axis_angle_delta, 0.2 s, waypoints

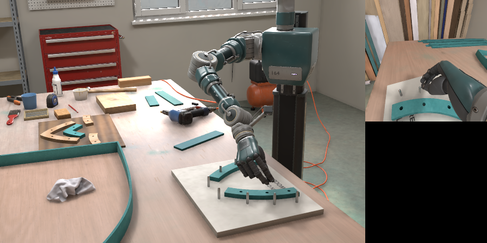R 731 126 96, 9 59 -81, 98 8 17, 0, tips 15 43 125, 24 54 126, 6 55 125, -10 40 66, -21 39 60. Base. Camera 1893 429 684, -85 -42 -32, -43 90 -4

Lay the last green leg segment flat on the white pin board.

position: -0.1 -0.1 0.0; rotation: -0.80 0.01 0.60 0.9; gripper: 0.6; thumb: 0.0 -0.8 0.0; index: 0.1 0.6 0.1; middle: 0.0 0.5 0.0; ring: 0.0 0.0 0.0; little: 0.0 0.0 -0.1
base: 0.0 0.0 0.0
